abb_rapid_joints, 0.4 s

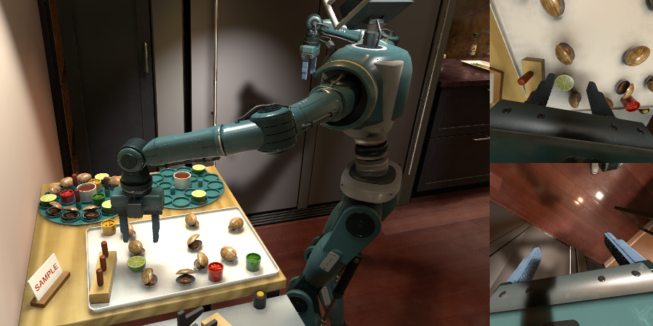R joints 44 97 -29 114 -79 102 -159, 324 -451 258, 0 0 -100, 0 100 0, 110. L joints 93 82 -110 65 -82 75 -80, 384 637 81, -1 0 -100, -89 -45 1, 57. Torso joints 454. Base. Camera -159 1307 671, 36 -83 -42, -91 -41 4
T_ROB_R: MoveAbsJ [44.1,96.9,-29.1,114.1,-79.0,101.7,-158.9], vmax, fine, tool0;
T_ROB_R: g_MoveTo 110.0;
T_ROB_L: MoveAbsJ [92.6,81.6,-109.6,65.5,-82.4,75.2,-80.2], vmax, fine, tool0;
T_ROB_L: g_MoveTo 57.4;
Set_torso [454.1];
Set_base [0.0,0.0,0.0];

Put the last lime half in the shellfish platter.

T_ROB_R: MoveAbsJ [44.1,96.9,-29.2,114.1,-79.1,101.7,-158.9], vmax, fine, tool0;
T_ROB_L: MoveAbsJ [95.2,80.0,-116.0,58.3,-78.5,72.9,-86.0], vmax, fine, tool0;
